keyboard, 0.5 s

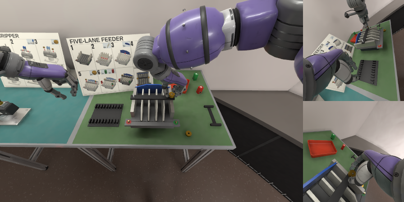R 86 354 339, 0 100 0, 97 0 24, 21, tips 14 28 125, 24 64 126, 6 64 126, -10 43 56. L -306 306 291, 0 100 0, -77 0 -64, 16, tips 15 -32 124, 24 -62 125, 6 -62 125, -10 -41 65. Base. Head 0 50. Camera 504, 0 76 64, 100 0 0

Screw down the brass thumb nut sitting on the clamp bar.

R> r5 w1 q54 z9 thumb 0 -4 0 index -1 6 0 middle 0 6 0 ring 0 -1 5
